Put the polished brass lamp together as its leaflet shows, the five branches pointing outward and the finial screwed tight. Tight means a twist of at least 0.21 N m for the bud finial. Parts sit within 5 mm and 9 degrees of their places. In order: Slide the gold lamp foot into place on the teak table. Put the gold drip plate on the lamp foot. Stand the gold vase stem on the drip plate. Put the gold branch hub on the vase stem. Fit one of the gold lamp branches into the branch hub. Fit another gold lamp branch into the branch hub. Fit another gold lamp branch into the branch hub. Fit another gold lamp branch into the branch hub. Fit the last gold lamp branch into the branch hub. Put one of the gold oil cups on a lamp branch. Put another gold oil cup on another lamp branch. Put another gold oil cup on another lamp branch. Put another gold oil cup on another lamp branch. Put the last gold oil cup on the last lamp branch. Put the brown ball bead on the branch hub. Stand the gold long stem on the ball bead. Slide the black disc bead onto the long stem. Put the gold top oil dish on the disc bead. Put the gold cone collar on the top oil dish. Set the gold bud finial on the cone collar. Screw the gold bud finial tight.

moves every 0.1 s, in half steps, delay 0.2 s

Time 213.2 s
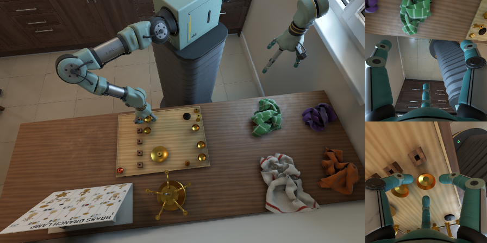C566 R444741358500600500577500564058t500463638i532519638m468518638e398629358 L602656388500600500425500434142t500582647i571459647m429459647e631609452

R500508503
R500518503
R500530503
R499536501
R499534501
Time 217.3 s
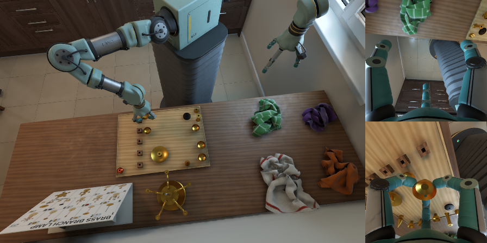C566 R447725352500600499577501564035t500471632i520511632m479512633e396618363 L602656388500600500425500434142t500582647i571459647m429459647e631609452

R554438384
R555438383
R555438383
R554440381
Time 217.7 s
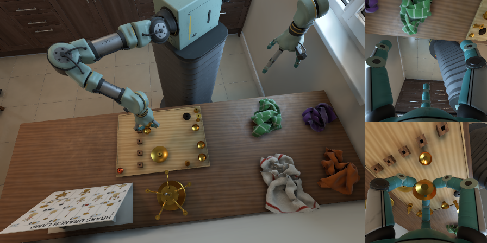C566 R455714333500600500576500564035t500471632i520511632m479512633e398622359 L602656388500600500425500434142t500582647i571459647m429459647e631609452

R554442381
R553448378
R555456377
R555466377e594604426
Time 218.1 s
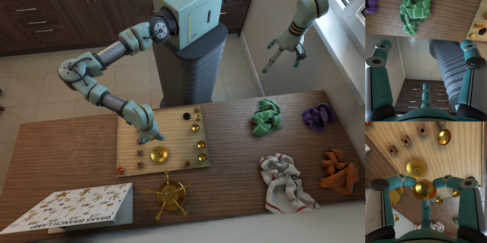C566 R464705313500600500576500565035t500471632i520511632m479512633e404635350 L602656388500600500425500434142t500582647i571459647m429459647e631609452

R556474378e608580425
R556482381
R554490390m506496497
R544506410
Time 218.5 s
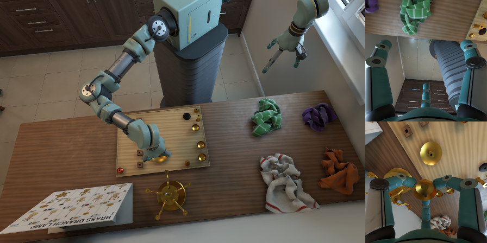C566 R472701292501600501577499564035t500471632i520511632m479512633e420650339 L602656388500600500425500434142t500582647i571459647m429459647e631609452

R532520429
R518528457
R507528477
R501520493
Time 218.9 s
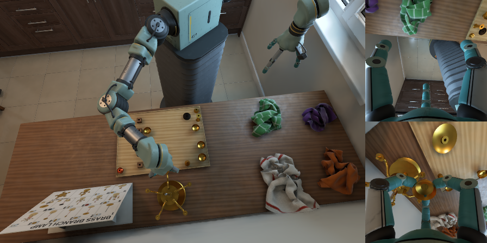C566 R479704279501600501577499564035t500471632i520511632m479511633e433654332 L603656388500600500425500434142t500582647i571459647m429459647e631609452

hold
hold
hold
hold
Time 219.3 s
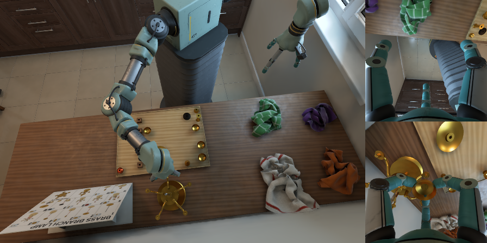C566 R479707277500600500577500564035t500471632i520511632m479511633e434655332 L602656388500600500425500434142t500582647i571459647m429459647e631609452

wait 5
R503506506499500504500
R502516507499500507500
R503524508498500509500
R502526507498500509500e511504497
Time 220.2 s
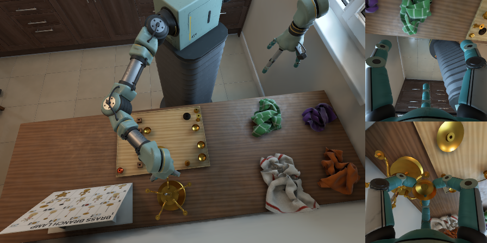C566 R479707278499600500577501564035t500471632i520511632m479511633e435655332 L602656388500600500425500434142t500582647i571459647m429459647e631609452

R502524507i495496497m506496496
R500520506
R499516504
R499514504
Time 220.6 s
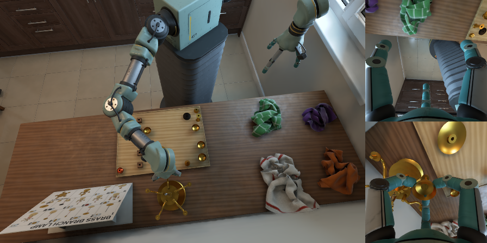C566 R479712278495600499576505564035t500470632i521511632m479511632e435656332 L602656388500600500425500434142t500582647i571459647m429459647e631609452

R500514503
R500512503
hold
hold
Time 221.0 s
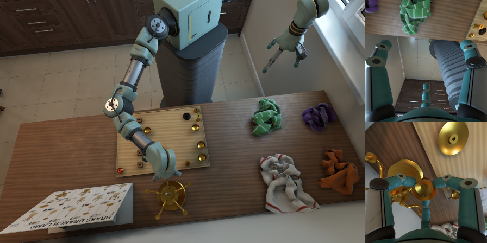C566 R479715278495600499576505564035t500470633i521510632m479511632e435657332 L602656388500600500425500434142t500582647i571459647m429459647e631609452

hold
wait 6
Rt500502500i497499499m503498499
Rt500501500i499500500m501500500
Rt500499502i501501500m499501500
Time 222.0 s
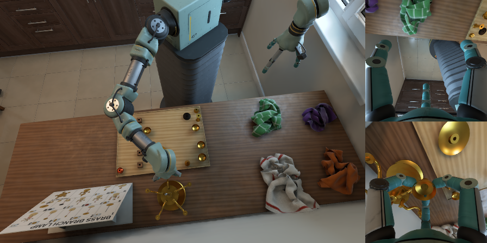C566 R479716278495600499576505564035t500470633i521510632m479511632e435658332 L602656388500600500425500434142t500582647i571459647m429459647e631609452

Rt500498503i502501500m498501500
Rt500496505i503502499m497501499
R500498503t500493508i509505504m491505505
Rt500496504i509506506m491506506
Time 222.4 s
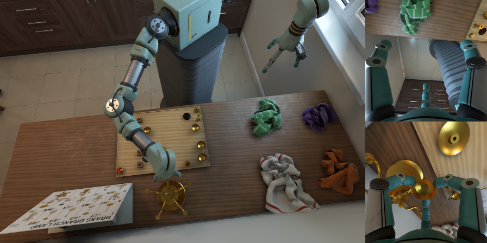C566 R479716278495600499576505564040t500467636i523512633m477512632e435658332 L602656388500600500425500434142t500582647i571459647m429459647e631609452

Rt500499499i507505505
Rt500500497
hold
hold
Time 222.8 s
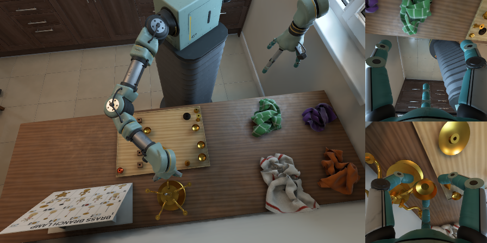C566 R479716278495600499576505564056t500464639i532517638m468518638e435658332 L602656388500600500425500434142t500582647i571459647m429459647e631609452

Rt500501499i500501500
R500492506t500500501
R500482506
R499468504t500499500
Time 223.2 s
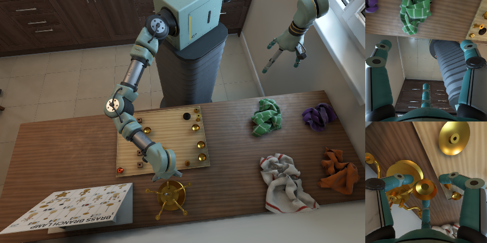C566 R479716278495600499576505564057t500464638i532518638m468518638e435658332 L602656388500600500425500434142t500582647i571459647m429459647e631609452

R500456503
R496446510500498500500
R488436525501494499500
R473438551501488499500
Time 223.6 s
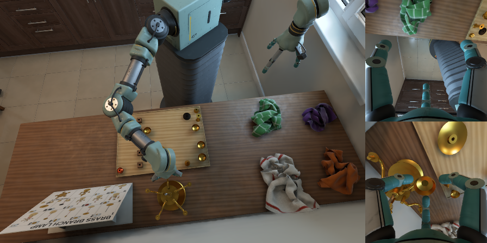C566 R479710278495600499576505565058t500463638i532518638m468518638e435655332 L602656388500600500425500434142t500582647i571459647m429459647e631609452

R457450580501480499500
R443470605501472499500
R435488619503468497500
R431506624503466497500
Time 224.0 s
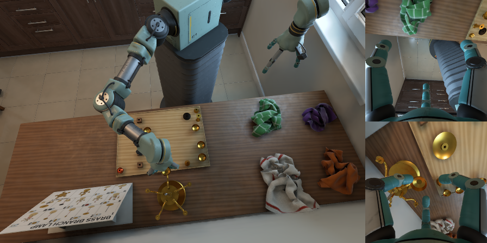C566 R474703288496600498570504571058t500463638i532518638m468518638e423649336 L602656388500600500425500434142t500582647i571459647m429459647e631609452

R432522622503466497500
R435536622503466497500
R438548619504466498500
R439556618504466498500
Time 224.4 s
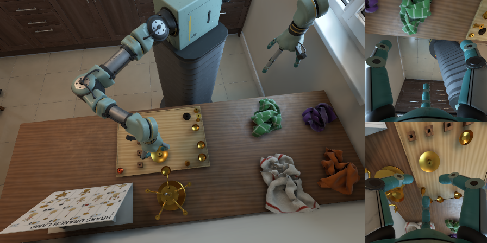C566 R463705307497600498555503583058t500463638i532518638m468518638e406639348 L602656388500600500425500434142t500582647i571459647m429459647e631609452

R441562616504466496500
R443568610504468496500
R446572602503470497500
R453578590503474497500
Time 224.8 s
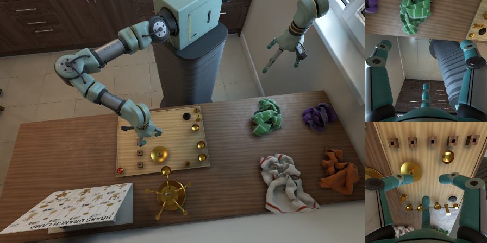C566 R453716325498600499538501592058t500463638i532518638m468518638e399626358 L602656388500600500425500434142t500582647i571459647m429459647e631609452

R462586571500480497500
R474588552500486497500
R483584533
R491570519500494500500
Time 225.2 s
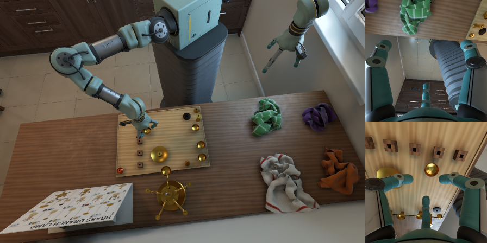C566 R446729338500600500526500596058t500463638i532518638m468518638e397625360 L602656388500600500425500434142t500582647i571459647m429459647e631609452

R495552512
R499534507
R500518506
R500506503
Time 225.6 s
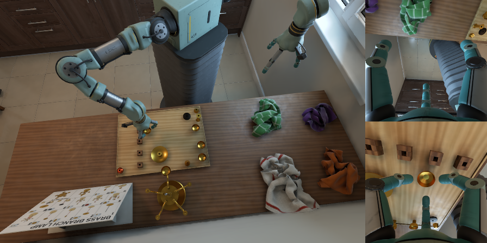C566 R445740340500600500524500597058t500463638i532518638m468518638e399630357 L602656388500600500425500434142t500582647i571459647m429459647e631609452

hold
hold
R500508500
R500518500
R500530500
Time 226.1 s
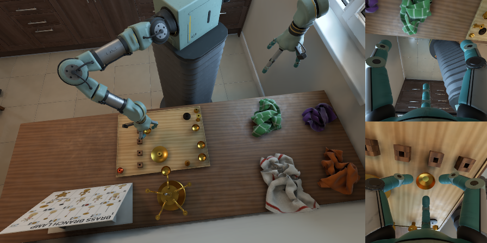C566 R445741340500600500524500597058t500463638i532518638m468518638e399631356 L602656388500600500425500434142t500582647i571459647m429459647e631609452

R500534503
R500532503
R500526503
R500516503
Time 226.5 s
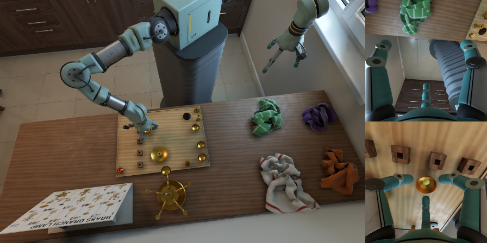C566 R445746340500600500524500597058t500463638i532518638m468518638e401635354 L602656388500600500425500434142t500582647i571459647m429459647e631609452

hold
hold
hold
hold
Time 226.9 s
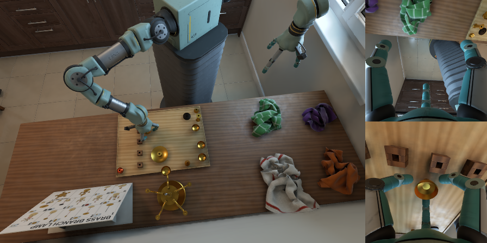C566 R445749340500600500524500597058t500463638i532518638m468518638e401637354 L602656388500600500425500434142t500582647i571459647m429459647e631609452

Rt500505496i496497494m504498494
Rt500506494
Ri496498496m504498496
Ri496498499m504498499
Ri495498500m504498500
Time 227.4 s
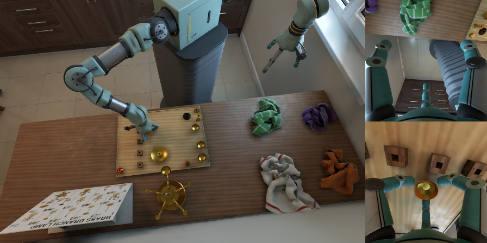C566 R445749340500600500524500597048t500468633i528516633m472516633e401637354 L602656388500600500425500434142t500582647i571459647m429459647e631609452

Rt500501500i496497500m504498500
Rt500502501i496497500m504497500
Rt500503501i496497500m504497500
Rt500503500i495498500m505497500
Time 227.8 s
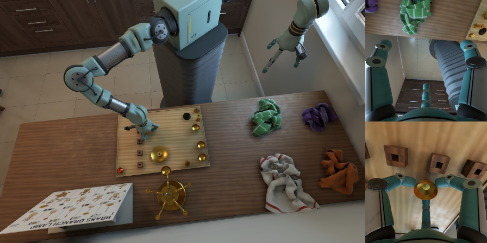C566 R445749340500600500524500597040t500469632i523513633m477513633e401637354 L602656388500600500425500434142t500582647i571459647m429459647e631609452

Ri499500499m501500499
Rt500504498i496498497m504498497
Rt500506498i494496496m506497496
Rt500505498
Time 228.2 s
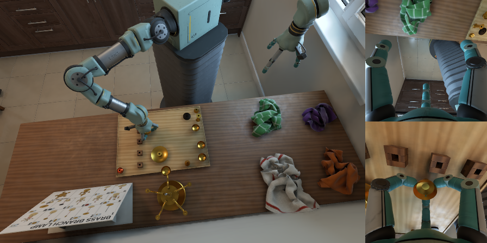C566 R445749340500600500524500597037t500471633i522513633m478512633e401637354 L602656388500600500425500434142t500582647i571459647m429459647e631609452

hold
R500496503
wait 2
R500484503
R500472503
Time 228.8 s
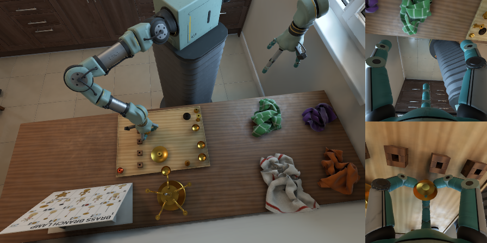C566 R445749340500600500524500597035t500472633i521512632m479512632e401637354 L602656388500600500425500434142t500582647i571459647m429459647e631609452

R500454503
R500442503
R499426501500502500500
R500412497e480452531
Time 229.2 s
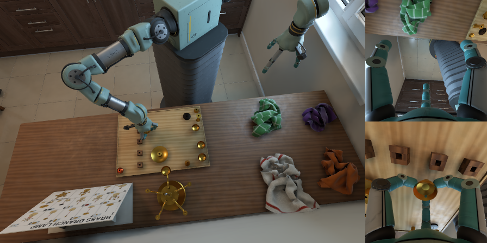C566 R445743340500600500524500597035t500472633i521512632m479512632e400633355 L602656388500600500425500434142t500582647i571459647m429459647e631609452

R503398481
R507390460500504500500
R511396432500506500500
R514408407500508500500
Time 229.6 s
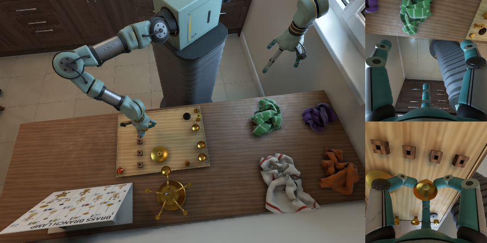C566 R445729337500600500525500597035t500472632i521512632m479512632e397624360 L602656388500600500425500434142t500582647i571459647m429459647e631609452

R517418392501508499500
R520424383501508499500
R520426380501510499500
R518430379500510500500
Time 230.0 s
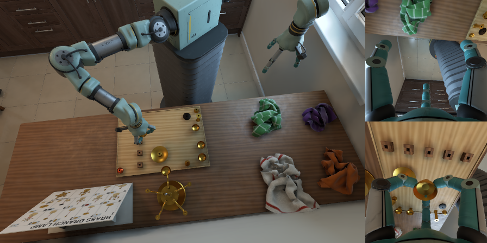C566 R448715320500600500529500596035t500472632i521512632m479512632e398625359 L602656388500600500425500434142t500582647i571459647m429459647e631609452

R518436376499510501500
R519444374499510501500
R520456370500510500500
R522468369499510499500
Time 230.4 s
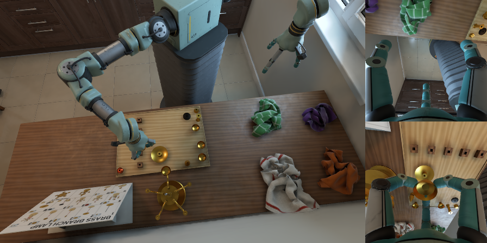C566 R451705299500600500534500594035t500472632i521512632m479512632e404635351 L602656388500600500425500434142t500582647i571459647m429459647e631609452

R520480367500510500500
R522488369499510501500i494497497m505498498
R521496376499510501500e636522421
R521498387499508501500e641494428
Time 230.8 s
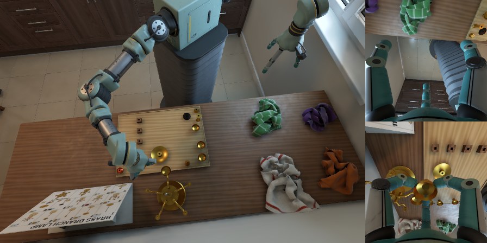C566 R454701277501600501539499592035t500472632i521512632m479512632e420649339 L602656388500600500425500434142t500582647i571459647m429459647e631609452

R517506404497506503500e634476438
R512514424e626474450
R505522450496504504500
R500524473
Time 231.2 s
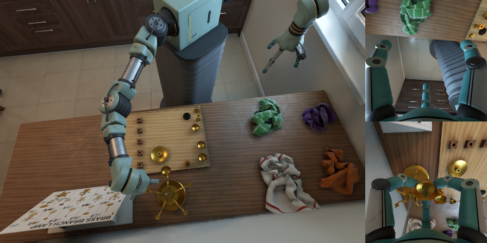C566 R458703260502600502543497590035t500473632i521513632m479512632e440647328 L603656388500600500425500434142t500582647i571459647m429459647e631609452

R498518490
hold
hold
hold
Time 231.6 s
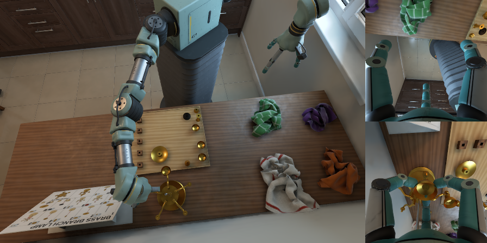C566 R458707256500600501544499590035t500473632i521513632m479512632e448647326 L602656388500600500425500434142t500582647i571459647m429459647e631609452

R500496506
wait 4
R499494507
hold
hold
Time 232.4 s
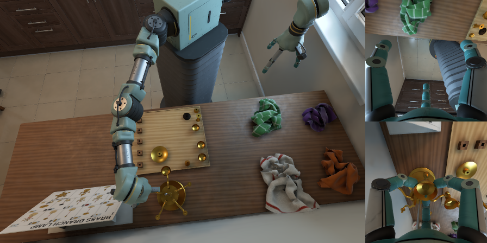C566 R457707256500600501544499590035t500473632i521513632m479512632e448647326 L602656388500600500425500434142t500582647i571459647m429459647e631609452

hold
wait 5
R500506508494500500500
R502516510490500502500
R501524511490500502500
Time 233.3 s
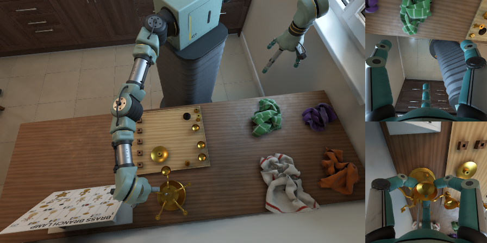C566 R457707256500600500544500590035t500473632i521513632m479512632e447647327 L602656388500600500425500434142t500582647i571459647m429459647e631609452

R501526511492500500500
R500522508494500500500
R500520506m505499498
R502516504
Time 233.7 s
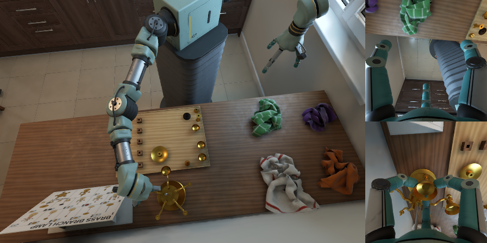C566 R457711257499600495544505590035t500473632i521513632m479512632e441651329 L602656388500600500425500434142t500582647i571459647m429459647e631609452

R502516504
R500514506
R500512506
hold
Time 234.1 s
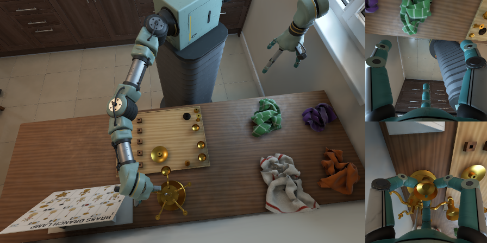C566 R458715257499600495544505590035t500473632i521513632m479513632e441653329 L603656388500600500425500434142t500582647i571459647m429459647e631609452

R500502506
hold
hold
hold
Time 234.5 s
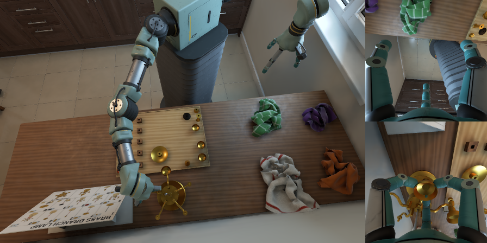C566 R458716257499600495544505590035t500473632i521513632m479513632e441653329 L602656388500600500425500434142t500582647i571459647m429459647e631609452

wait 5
Rt500502499i497498498m503499499
Rt500501500i499500500m501500500
Rt500499500i501501500m499501500
Rt500497500i502501500m498501500
Rt500496500i503501500m497502500
Rt500495502i507504502m493504502
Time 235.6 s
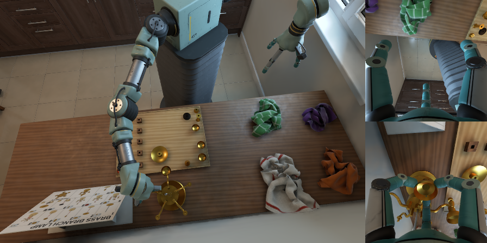C566 R457716257499600495544505590038t500472633i523514633m478514633e441653329 L602656388500600500425500434142t500582647i571459647m429459647e631609452

Rt500493507i508505506m491504506
Rt500495504
Rt500498502
Rt500498501i501500501
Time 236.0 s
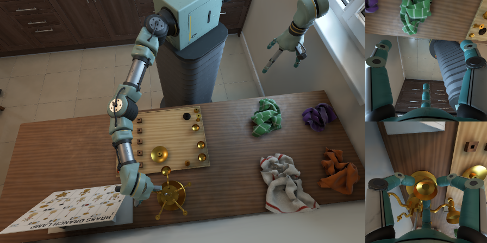C566 R457716257499600495544505590054t500464637i530518637m470518636e441653329 L602656388500600500425500434142t500582647i571459647m429459647e631609452

Rt500500501
hold
R499490504
R499480504
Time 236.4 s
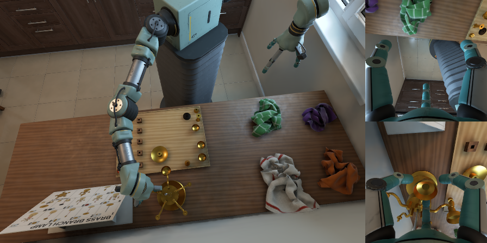C566 R457716257499600495544505590058t500463639i532518639m468518638e441653329 L602656388500600500425500434142t500582647i571459647m429459647e631609452

R499466504
R500454506
R501444511500498500500
R497430524500496500500
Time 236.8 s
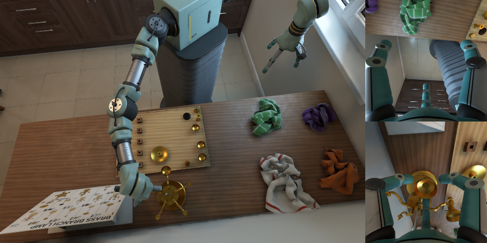C566 R457713257499600494544505590057t500464638i532518639m468518638e440651329 L602656388500600500425500434142t500582647i571459647m429459647e631609452

R504428547500492500500
R517438577501486501500
R536456603503482500500
R557474619503478500500
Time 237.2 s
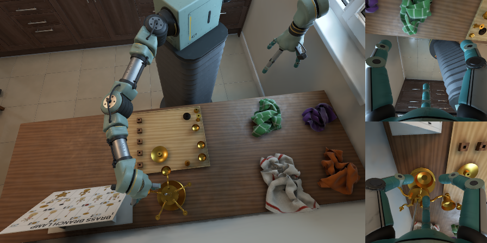C566 R458703260499600494541506591057t500464638i532518639m468518638e432647332 L603656388500600500425500434142t500582647i571459647m429459647e631609452

R573484622503476500500
R583494623504476501500
R588500620504478501500
R589506619504478498500
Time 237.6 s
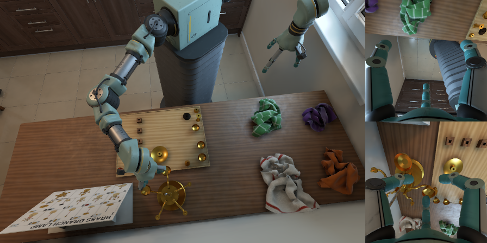C566 R466699278499600495530505595057t500464638i532518639m468518638e422646337 L602656388500600500425500434142t500582647i571459647m429459647e631609452

R588512617504478498500
R588520617504476498500
R586528616503476500500
R585538615503476500500
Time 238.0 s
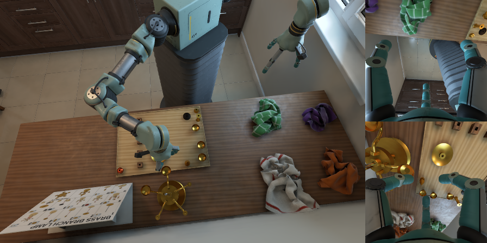C566 R481700297499600496518504598057t500464638i532518639m468518638e422647337 L603656388500600500425500434142t500582647i571459647m429459647e631609452

R582546612503476500500
R582554609504478498500
R580558608504478498500
R579560607503478500500
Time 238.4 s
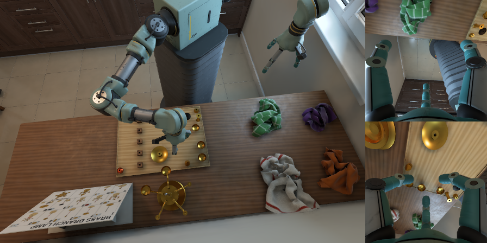C566 R494707315499600497505503600057t500464638i532518639m468518638e428653335 L602656388500600500425500434142t500582647i571459647m429459647e631609452

R577562605503478500500
R573566598503478500500
R565574589501480499500
R553582572501484499500
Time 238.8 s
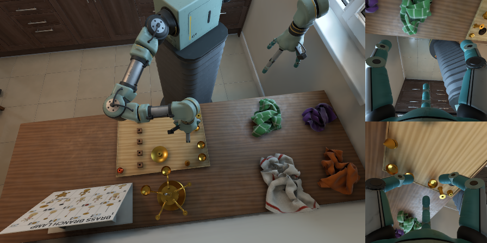C566 R507717331499600499492501600057t500464638i532518639m468518638e438662332 L602656388500600500425500434142t500582647i571459647m429459647e631609452

R540588555501488499500
R524584536
R514574521
R506558511
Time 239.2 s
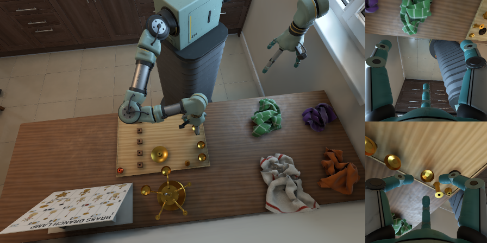C566 R516731342500600500484500599057t500464638i532518639m468518638e446672333 L603656388500600500425500434142t500582647i571459647m429459647e631609452

R500540506
hold
hold
hold
